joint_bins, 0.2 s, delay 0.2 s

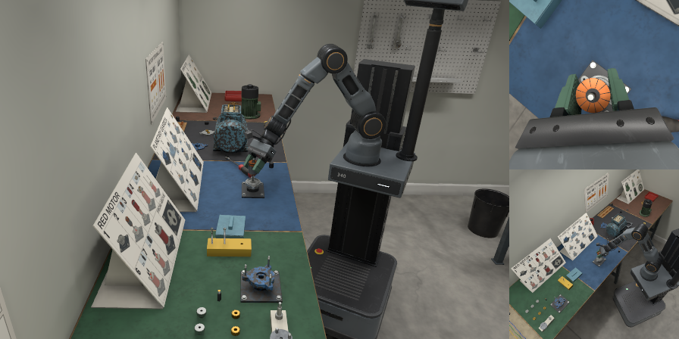R joints 57 29 121 101 26 46, 393 -358 112, 65 -20 -73, -29 -96 0, 39. Torso joints 506. Base. Camera 1712 288 840, -81 -39 -45, -45 89 4

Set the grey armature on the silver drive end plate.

128 130 128 133 128 123 79 128 128 128 128
